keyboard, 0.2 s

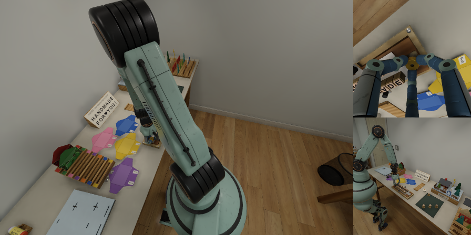R -145 681 404, 0 100 1, -98 0 -18, 18, tips 0 -17 146, 15 8 145, -15 9 146. Base. Head -73 51. Camera 728, 0 77 64, 100 0 0

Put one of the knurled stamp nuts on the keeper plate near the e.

> e1 x15
